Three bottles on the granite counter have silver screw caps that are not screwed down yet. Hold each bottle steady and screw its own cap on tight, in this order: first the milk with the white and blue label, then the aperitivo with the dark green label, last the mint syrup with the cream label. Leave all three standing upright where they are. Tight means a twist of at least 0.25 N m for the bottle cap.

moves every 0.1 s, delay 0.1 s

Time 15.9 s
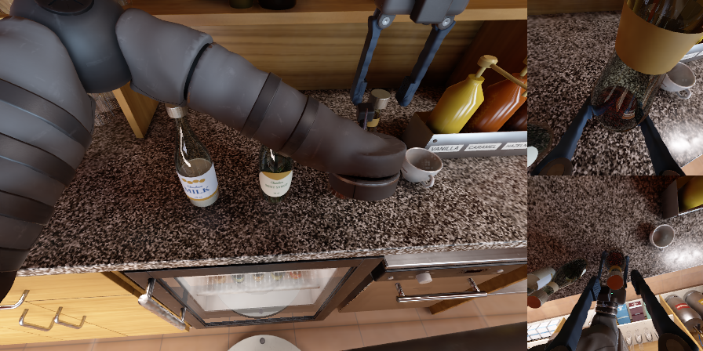C548 R547554343500600500600500496057e616508301 L547601345528573562591500459072e453521316

R500500500500500500460 L500500500500500500490
R500500500500500500467 L501500500500500500490
hold
hold
R500500500500503500500
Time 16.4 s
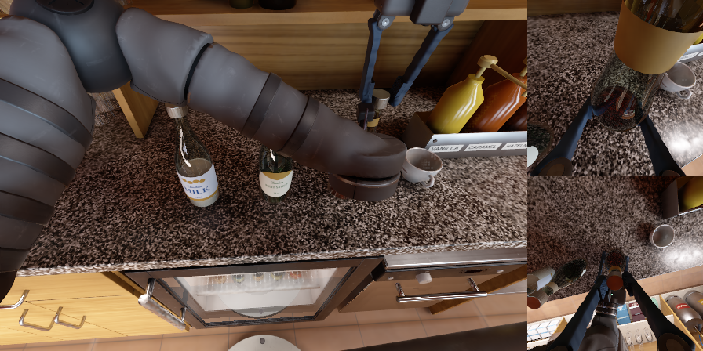C548 R547554343500600500600500496029e616509301 L547601345527573562591501459071e454521316

R500500500500519500500
R500500500500539500500
R500500500500557500500
R500500500500568500500
R500500500500573500500
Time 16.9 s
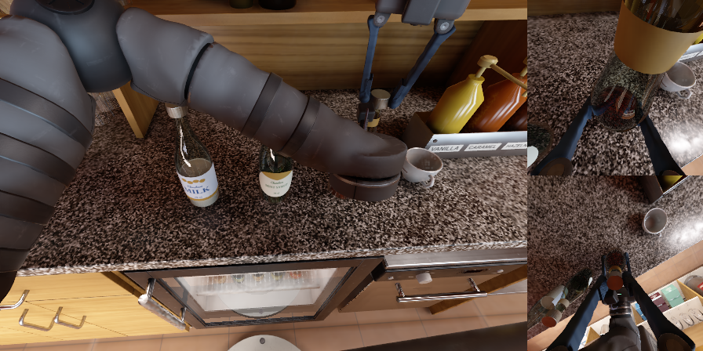C548 R547554343500600500585500447029e616510302 L548601345527573562591501459071e454521315

R500500500500575500500
R500500500500576500500
R500500500500577500500 L500500500
R500500500500577501500
R500500499500577501500
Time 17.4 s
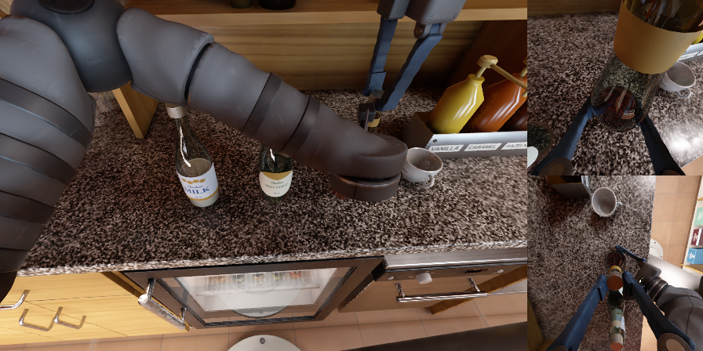C548 R547555343500600500499500400029e616513304 L548601345527573562591501459071e454521315

R500500499500577501500
R500500499500577500500
R500500499500577500500
R500500500500577500500
R500500499500577501500
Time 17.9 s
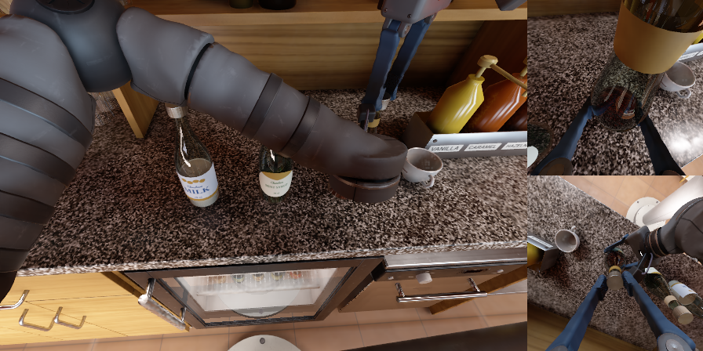C548 R547555343500600500419500442029e616515305 L548601345527573563591501459071e454520315

R500500500500577501500
R500500499500577501500
R500500499500577501500
R499500499500577501500
R499500500500577501500
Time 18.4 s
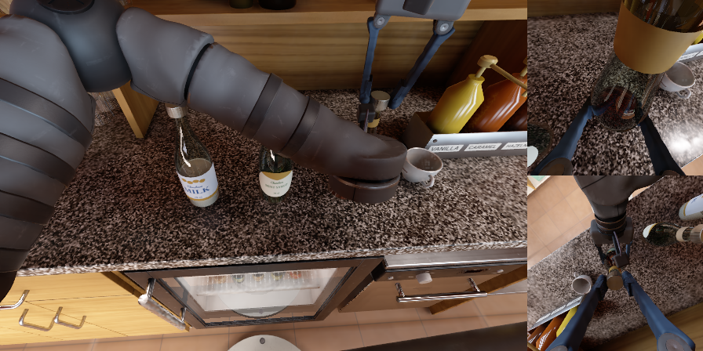C548 R547555343501600501414500551029e616520308 L548601345528573563591501459071e454520315

R499500500500577501500
R499500500500576501500
R500500500500571501500e499508504
R500500500500564501500e500502501
R500500500500555501500e501501500
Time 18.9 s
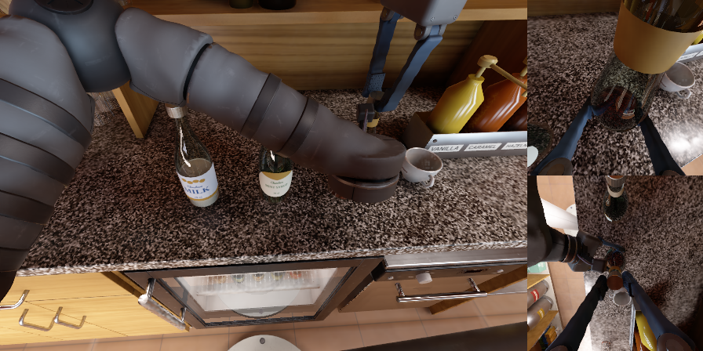C548 R547555343500600500494500600029e615524310 L547601345528573563591500459071e453521316

R500500500500548500500e500501500
R500500500500539500500
R500500500500531500500e500498499
R500499500500522500500e501497498
hold
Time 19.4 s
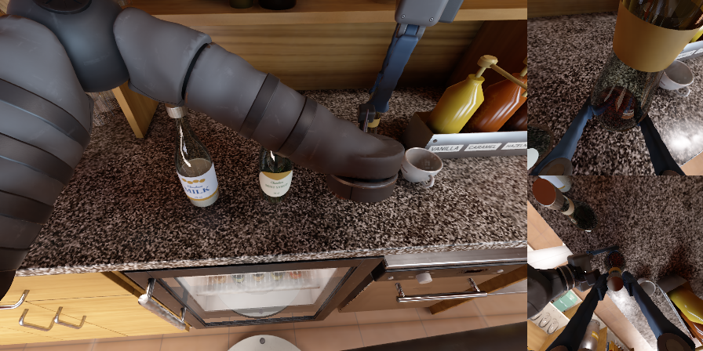C548 R547555343500600500542500591030e616523310 L548601345529573562590501457071e453521316

hold
hold
L500501501499498499500
hold
hold
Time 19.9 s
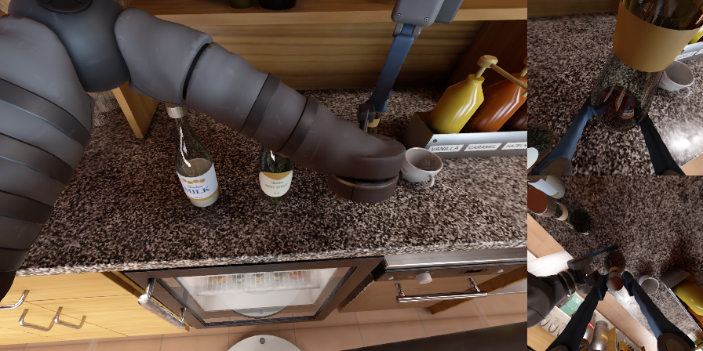C548 R547555343500600500547500589030e616523310 L548601345528573563591501458071e453520316

R500500499500501500532 L500501501499498499540
L500501501499498499540
L500501501499498499540
L500501501499498499540
R500500500 L500501501499498499540
L500500499499499499540
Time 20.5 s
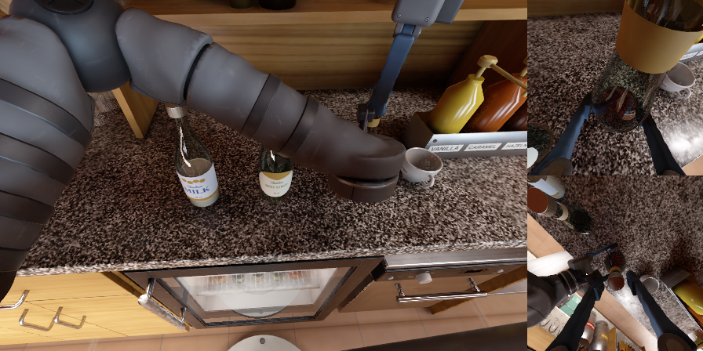C548 R547555342500600500547500588062e616523310 L548601345528573563591501459111e453521316

hold
hold
L500500500
hold
hold
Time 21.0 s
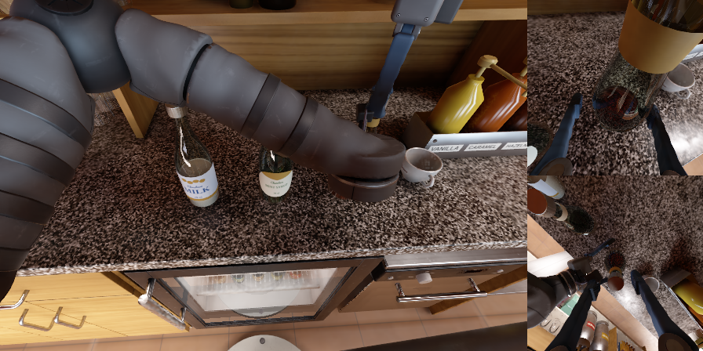C548 R547555343500600500547500588062e616523310 L548601345528573562591500459124e453521316

hold
R500499500500499500500
R500496500500491500500 L499499497499500500500
R500492500500481500500 L497499492498499500500
R500486500500463500500 L494497485497497499500
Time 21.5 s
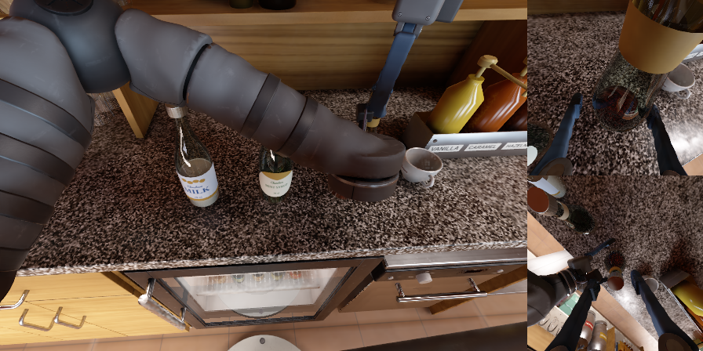C548 R547554343500600500540500591062e616522309 L547601344528574562591499460124e453521316

R500480500501447500500 L490496479495495499500e495497500
R499474500503435499500 L487494473494493498500
R496471500506428498500 L485493469492492498500
R491470499509425497500 L483493467492491498500
R485473499511423496500 L481493466492491498500
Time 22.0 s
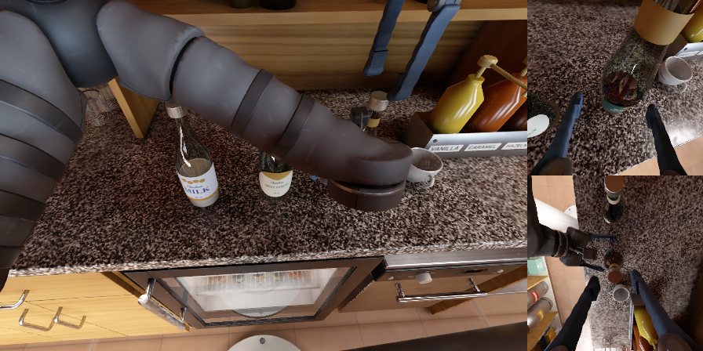C548 R546545343500600505460495591062e614513305 L542599334525578558595494468124e451518315

R478479498513423494500 L479494467493490499500
R472486497514423492500 L476493469493490499500
R468492497515424491500 L473493471494490500500
R466496496515424489500 L471494474495491501500
R465499496514425488500 L468495477496491501500
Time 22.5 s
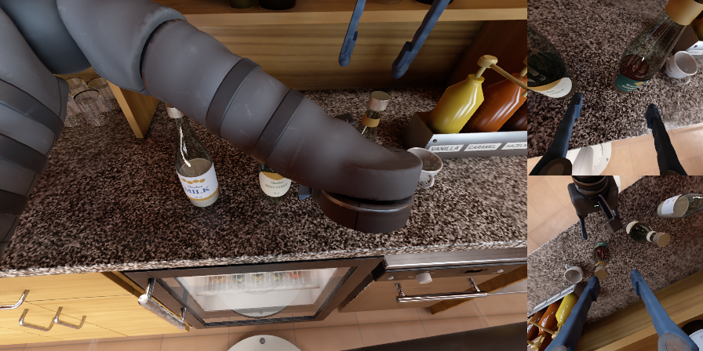C548 R535539342496598522401494509062e612507304 L533596322518582554598490481124e447514314

R465501496513425486500 L466495481497492502500e484492498
R465502495511426484500 L463495486498492502500
R465503495509426483500 L461496489499492503500
R466503495508426482500 L460497493501492504500
R466504495508426481500 L460498498503492504500
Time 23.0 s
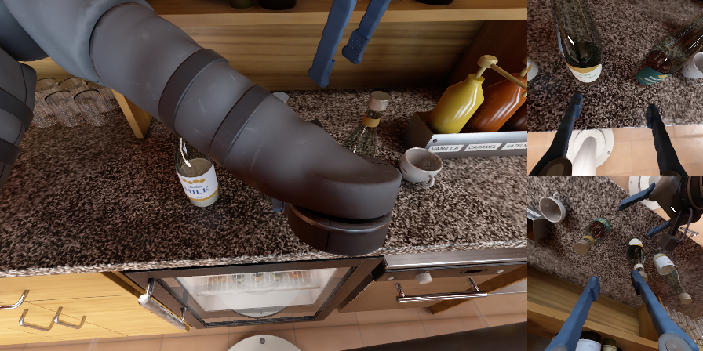C548 R521539340490595529441517421062e606503306 L518594316510584554599493492124e440510313

R467504495508426481500 L463500505506492504500
R468504495509427481500 L467502511509493504500
R471504495509428482500 L474505515510494505500
R475504496509432483500 L482505517510495504500
R481503497508443486500 L489505515509497503500
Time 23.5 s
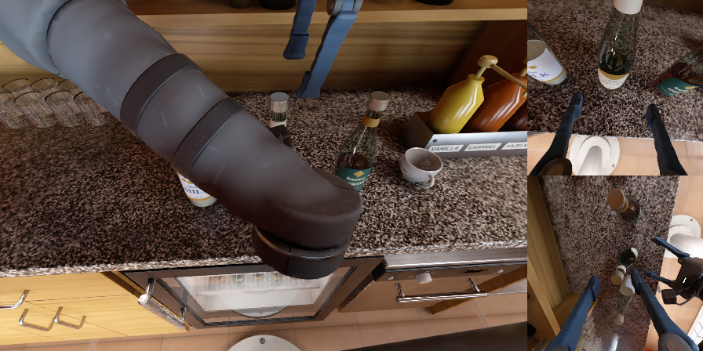C548 R509541338486595528538531413062e598500309 L506595320501578563600498501124e439505310

R486502498507457489500 L493503512507498502500
R492501499504473493500
L499501503
R498500500
hold
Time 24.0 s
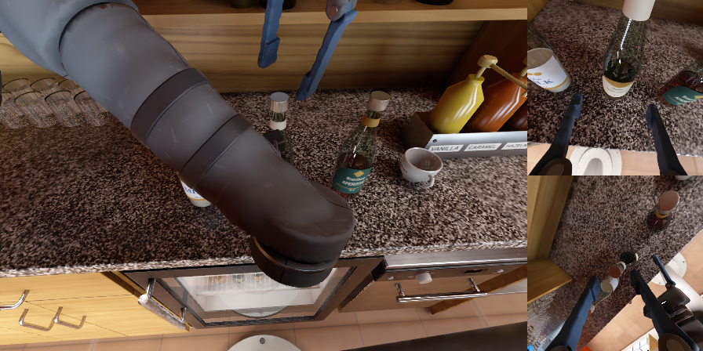C548 R506542338485595528571530436062e596499310 L505596323499574567600500502124e441504310

hold
hold
R499503501499493497500 L500502509e496505503
R499506502498485494500 L499505518e492508505
R497512505495471488500 L499508531e487512507
R496517507493459485500 L499510539e485514508
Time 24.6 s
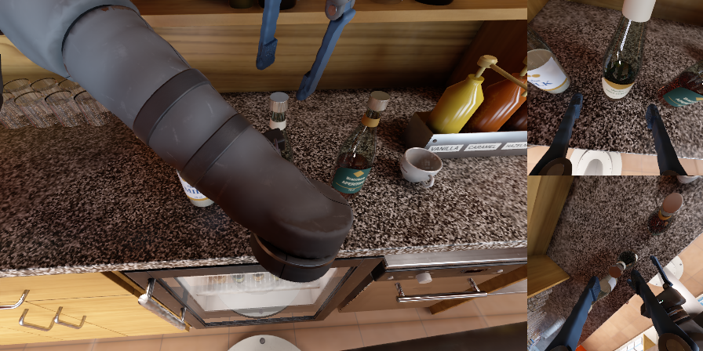C548 R505543338486596525578526443062e594499311 L504597326498574567600500503124e439506311

R496521507490450483500 L498510542
R497523506488447484500 L498510539500500500460
R498522504489449487500 L498508531500500500460
R499519502490455490500 L499505523501500500460
R500515501493465494500 L500503514
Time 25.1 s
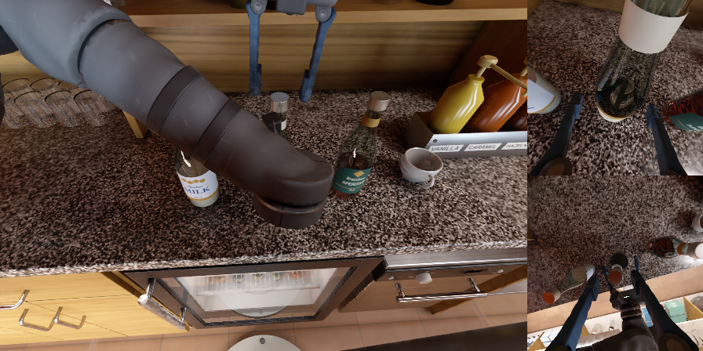C548 R504551340497600505600503501062e585499315 L504601340498574567600500503119e435511313

R500511500496475496460 L500501506500500500460
R500506500498485498460 L500501502500500500460
R500503500500492499460 L500500501500500500460
R500501500500497500500 L500500501500500500490
L500500501500500500490
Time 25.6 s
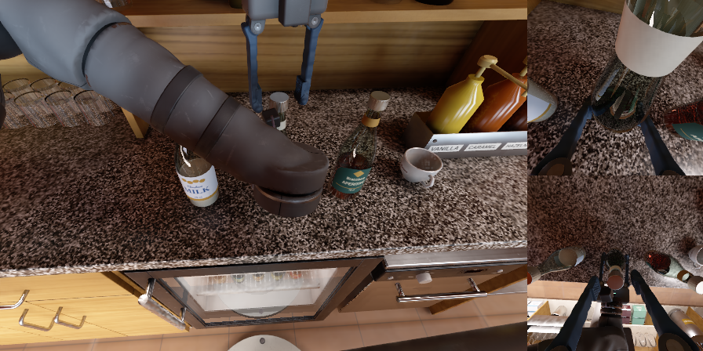C548 R504554340500600500596500529060e583499317 L504601343498574567600500503073e434511313

R500500500500500500460 L500500501500500500490
R500500500500500500470
hold
R500500500500503500500
R500500500500519500500
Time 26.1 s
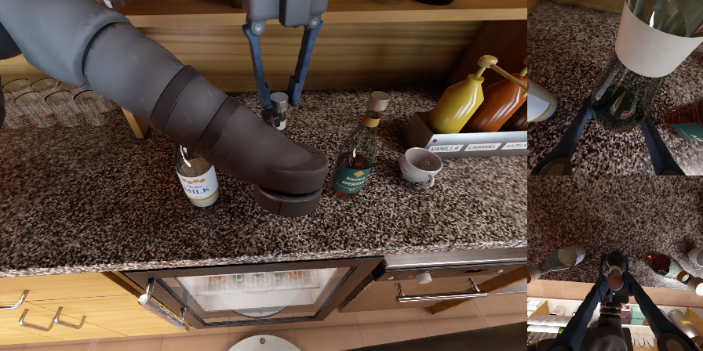C548 R504554340500600500596500529029e583500317 L504601343498574567600500503073e434511313

R499501500500539500500
R499501500500557500500
R500501500500568500500
R500501500500573500500
R500501500500576500500
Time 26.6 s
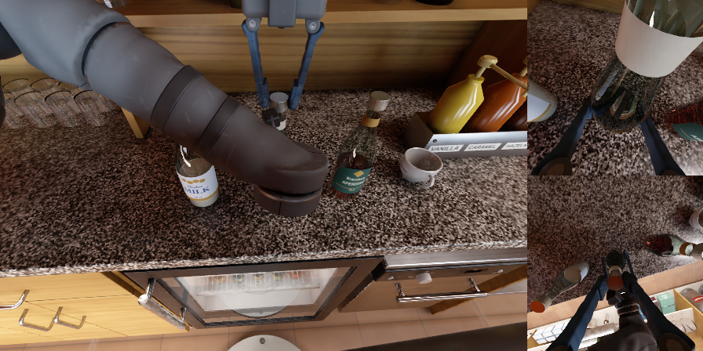C548 R504554340500600500595500470029e583500317 L504601343498574567600500503073e434511313

R500501500500576500500
R500501500500577500500
R500501500500577500500
R500501500500577500500
R500501499500577500500
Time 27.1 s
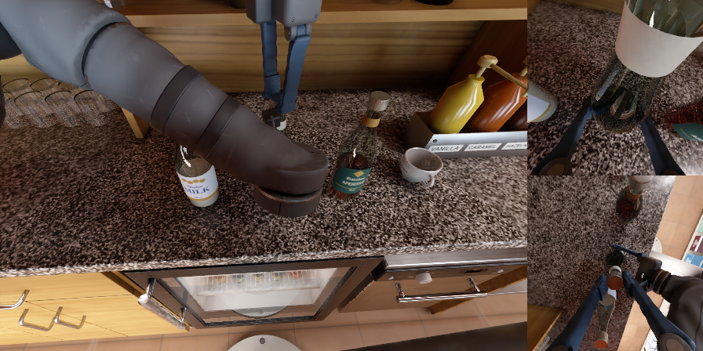C548 R504554341500600500522500403029e583502318 L504601343498574567600500502073e434511313

R500501499500577500500
R500501499500577500500
R500501499500577501500
R500501499500577501500
R500501499500577500500
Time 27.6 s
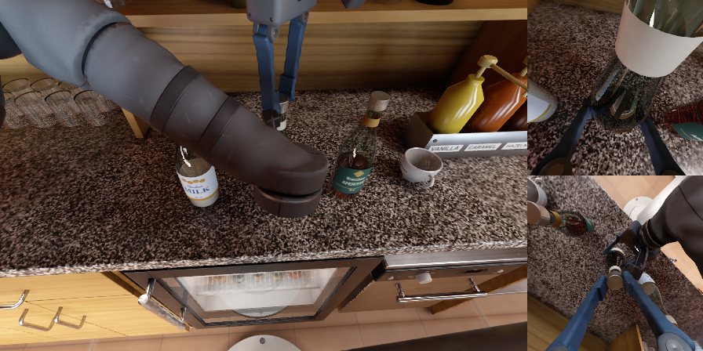C548 R504555341500600500435500424029e583503319 L504601343498574568600500502073e434511313

R500501500500577500500
R500501500500577500500
R500501499500577501500
R500500499500577501500
R500500499500576501500
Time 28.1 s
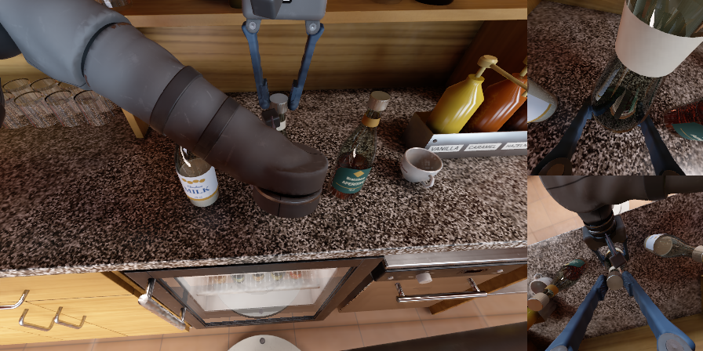C548 R504555340500600500404500529029e584506321 L504601343498574568600500503073e434511313

R500500500500575500500
R500500500500571500500e499512507
R499500500500565500500e499512507
R500500500500556500500e499510506
R499500500500548501500e499507504
